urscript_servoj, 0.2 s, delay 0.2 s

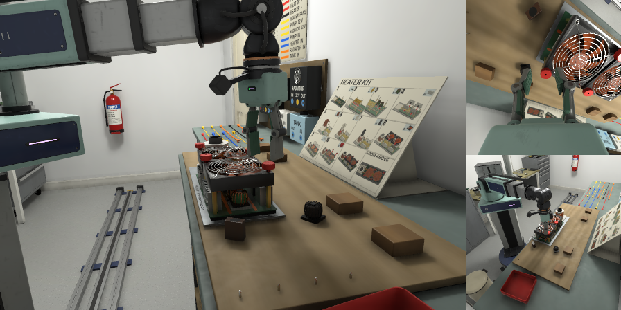R joints -34 94 68 68 0 -92 137, 546 340 149, 2 1 -100, -98 21 -2, 44. Torso joints 699. Base. Camera 829 -141 276, -58 78 -24, 81 59 -3
servoj([-0.6005, 1.6333, 0.068, 0.068, 0.0003, -1.6078, 2.3847])
rq_move(137)
set_torso([0.699])
set_base([0.000, 0.000, 0.0000])

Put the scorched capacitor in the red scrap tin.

servoj([-0.4804, 1.5770, 0.047, 0.047, 0.0030, -1.5406, 1.8515])
set_base([0.000, 0.000, -0.0001])
